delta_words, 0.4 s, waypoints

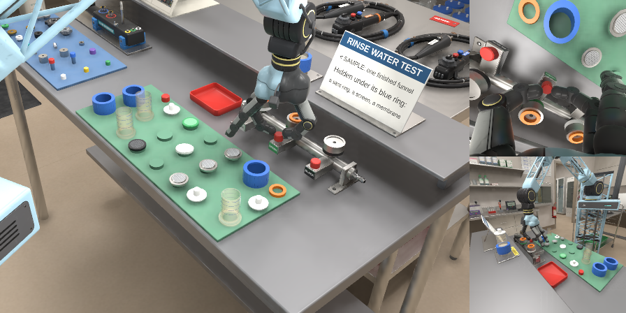R 125 709 1023, 0 100 0, -94 0 34, 14, tips 0 -21 158, 30 105 172, 0 16 160, -30 100 173. Camera 1626, 2 60 80, 100 -4 0

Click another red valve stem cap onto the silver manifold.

R down 2 tipaway 0 close 14t500503498i500501499m500495498r500500500
